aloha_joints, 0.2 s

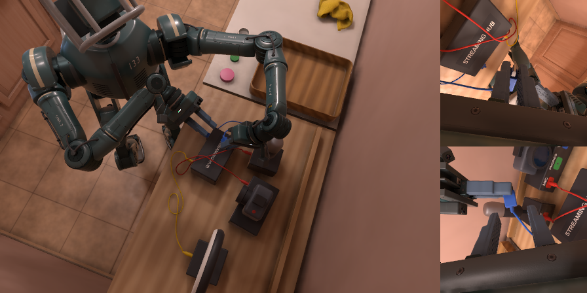R joints 90 -9 -76 109 -149 89 133, 386 214 274, 73 53 -42, 1 -63 -78, 38. L joints 115 56 -102 82 -42 96 14, 454 252 258, -20 -55 -81, -24 -78 58, 11. Torso joints 311. Base. Camera 727 75 1171, -29 16 -94, 35 94 5
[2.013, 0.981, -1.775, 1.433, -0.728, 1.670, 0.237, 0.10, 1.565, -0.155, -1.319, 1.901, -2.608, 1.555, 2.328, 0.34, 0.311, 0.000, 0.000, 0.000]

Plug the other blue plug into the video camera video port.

[2.016, 0.978, -1.774, 1.429, -0.727, 1.674, 0.240, 0.00, 1.600, -0.166, -1.351, 1.891, -2.624, 1.539, 2.383, 0.34, 0.309, 0.000, 0.000, 0.000]
